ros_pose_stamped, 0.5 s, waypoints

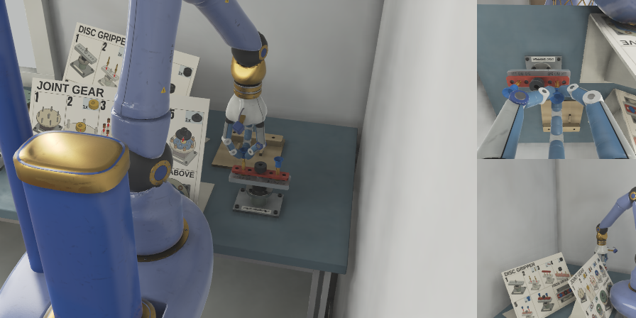R 341 -132 145, -1 1 -100, 49 87 1, 7, tips 0 -11 145, 11 6 146, -10 6 146. Base. Camera -718 -334 860, 81 16 -56, 21 -98 2
pose: {position: {x: 0.3412, y: -0.1324, z: 0.1452}, orientation: {x: -0.253, y: -0.967, z: -0.004, w: 0.004}}
gripper: {position: 0.0075}
thumb: {thumb_x: 0.0000, thumb_y: -0.0112, thumb_z: 0.1453}
index: {index_x: 0.0109, index_y: 0.0059, index_z: 0.1460}
middle: {middle_x: -0.0100, middle_y: 0.0060, middle_z: 0.1460}
base: {forward: 0.0000, left: 0.0000, turn_left: 0.000}

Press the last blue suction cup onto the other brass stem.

pose: {position: {x: 0.3413, y: -0.1320, z: 0.1352}, orientation: {x: -0.253, y: -0.967, z: -0.004, w: 0.004}}
gripper: {position: 0.0078}
thumb: {thumb_x: 0.0000, thumb_y: 0.0059, thumb_z: 0.1356}
index: {index_x: -0.0124, index_y: -0.0071, index_z: 0.1296}
middle: {middle_x: 0.0146, middle_y: -0.0068, middle_z: 0.1289}
base: {forward: 0.0001, left: 0.0001, turn_left: 0.000}
